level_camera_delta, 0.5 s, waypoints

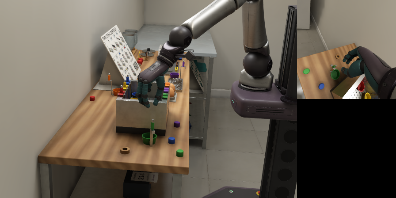R 22 431 1217, 0 100 0, -87 0 -49, 18, tips 15 30 125, 24 63 126, 7 63 125, -10 40 66, -21 39 59. Base. Camera 593, 1 33 95, 100 -3 0

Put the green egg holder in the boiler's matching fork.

R509567488500495500499t500500500i500500500m500500500r500500500l500500500 B500500500
